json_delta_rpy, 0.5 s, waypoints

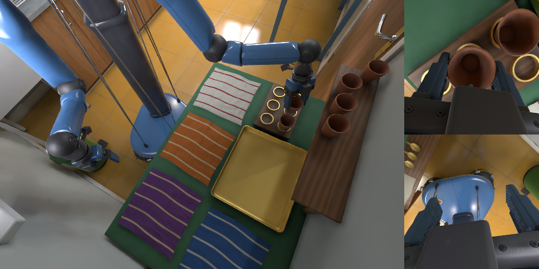R 428 -170 81, 0 0 -100, 0 -100 0, 94. L 417 650 84, 34 0 -94, 1 -100 0, 61. Base. Camera 727 216 796, -38 3 -92, 27 96 -8

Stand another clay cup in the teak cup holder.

{"right": {"position": {"x": 0.3, "y": -0.6, "z": 0.8}}, "left": {"position": {"x": 0.0, "y": 0.0, "z": -14.0}, "rotation": {"roll": 0.1, "pitch": -0.2, "yaw": 0.0}, "grip": 0.60}, "base": {"forward": 0.0, "left": 0.0, "turn_left": -0.1}}
